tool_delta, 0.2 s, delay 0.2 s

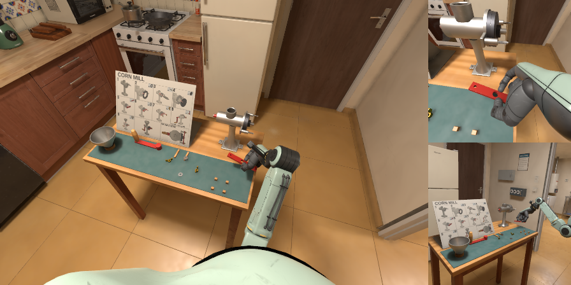R 130 685 477, -54 84 6, 44 22 87, 8, tips 23 37 129, 27 74 131, 8 55 75, -13 52 67. Base. Head 31 49. Camera 739, 0 75 66, 100 0 0

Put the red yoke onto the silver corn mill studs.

R494518481510522523492t502521489i501480488m500500500r500500500 B500500500 E499500
